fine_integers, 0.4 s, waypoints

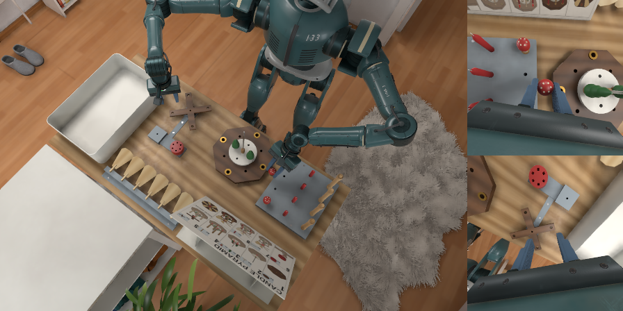R 445 -343 1009, -1 0 -100, 59 -81 -1, 46. L 488 128 907, 46 -18 -87, -36 -93 0, 28. Base. Camera 889 176 2078, -31 -17 -94, -47 89 -1
44535,-34293,100937,-29817,-9734,76,4553,48753,12791,90703,28974,-5401,7716,2844,0,0,0

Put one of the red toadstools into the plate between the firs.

44541,-34322,100934,-29817,-9733,72,4553,41865,4147,91948,29376,-4234,7776,49,-5,22,1
